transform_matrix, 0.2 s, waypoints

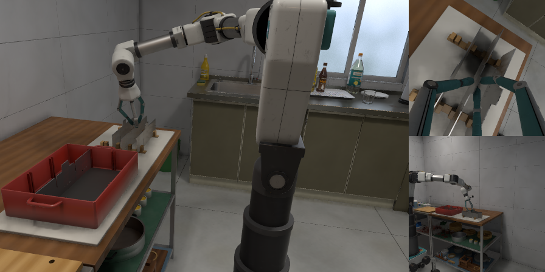R 550 -539 99, 1 -40 -92, -100 -2 0, 14, tips 0 -13 199, 12 7 199, -12 7 199. Base. Camera 75 670 551, 14 -92 -36, -98 -17 6
matrix: 0.023 -1.000 0.010 0.550 -0.915 -0.025 -0.403 -0.539 0.403 0.000 -0.915 0.099; gripper: 0.014; thumb: 0.000 -0.013 0.199; index: 0.012 0.007 0.199; middle: -0.012 0.007 0.199
base: 0.000 0.000 0.000

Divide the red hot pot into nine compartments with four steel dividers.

matrix: 0.023 -1.000 0.012 0.550 -0.915 -0.026 -0.402 -0.539 0.402 -0.002 -0.916 0.096; gripper: 0.001; thumb: 0.000 -0.005 0.199; index: 0.006 0.004 0.199; middle: -0.006 0.003 0.199
base: 0.000 0.001 0.000
